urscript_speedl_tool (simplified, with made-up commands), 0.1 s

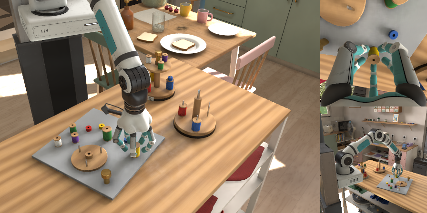R -48 704 743, 0 100 0, 96 0 28, 45, tips 0 -30 146, 28 -9 146, 18 24 146, -18 25 147, -29 -10 146. Base. Camera 754, 3 59 81, 100 -5 0

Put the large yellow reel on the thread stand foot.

speedl(in_tool([0.000, 0.000, 0.000, 0.00, 0.00, 0.00]), a=5)
rq_move(194)
set_thumb([0.000, 0.030, 0.000])
set_index([-0.030, 0.010, 0.000])
set_middle([-0.027, -0.028, 0.002])
set_ring([0.020, -0.030, 0.000])
set_little([0.030, 0.010, 0.000])
set_base([0.000, 0.000, 0.00])
